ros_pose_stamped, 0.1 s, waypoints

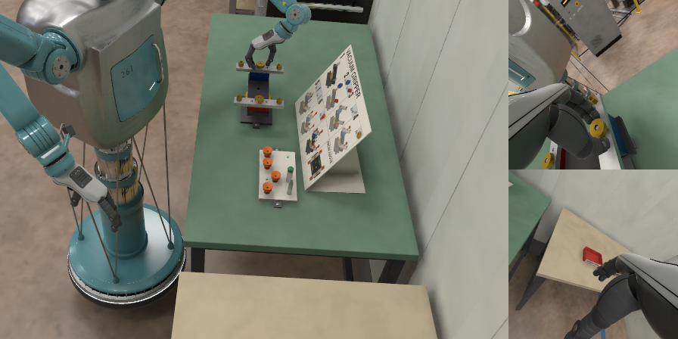R 339 -455 1153, 0 0 -100, 100 0 0, 96, tips 15 -12 123, 21 106 124, 4 106 125. L 302 447 999, 0 0 -100, 77 64 0, 36, tips 15 -22 124, 21 -72 125, 4 -73 125. Base. Camera 973 -1061 2198, -27 63 -72, 88 47 8
right_pose: {position: {x: 0.3386, y: -0.4552, z: 1.1531}, orientation: {x: -0.707, y: -0.707, z: -0.001, w: 0.000}}
right_gripper: {position: 0.0960}
right_thumb: {thumb_x: 0.0150, thumb_y: -0.0120, thumb_z: 0.1231}
right_index: {index_x: 0.0212, index_y: 0.1056, index_z: 0.1243}
right_middle: {middle_x: 0.0040, middle_y: 0.1063, middle_z: 0.1253}
left_pose: {position: {x: 0.3024, y: 0.4473, z: 0.9989}, orientation: {x: -0.424, y: -0.906, z: -0.001, w: 0.002}}
left_gripper: {position: 0.0355}
left_thumb: {thumb_x: 0.0151, thumb_y: -0.0220, thumb_z: 0.1241}
left_index: {index_x: 0.0215, index_y: -0.0723, index_z: 0.1255}
left_middle: {middle_x: 0.0043, middle_y: -0.0727, middle_z: 0.1251}
base: {forward: 0.0000, left: 0.0000, turn_left: 0.000}

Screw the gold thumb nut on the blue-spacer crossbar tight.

right_pose: {position: {x: 0.3384, y: -0.4552, z: 1.1531}, orientation: {x: -0.707, y: -0.707, z: -0.001, w: 0.000}}
left_pose: {position: {x: 0.3005, y: 0.4473, z: 0.9990}, orientation: {x: -0.183, y: -0.983, z: -0.002, w: -0.001}}
left_thumb: {thumb_x: 0.0153, thumb_y: -0.0224, thumb_z: 0.1240}
left_index: {index_x: 0.0214, index_y: -0.0732, index_z: 0.1255}
left_middle: {middle_x: 0.0043, middle_y: -0.0728, middle_z: 0.1251}
base: {forward: 0.0003, left: -0.0003, turn_left: 0.000}
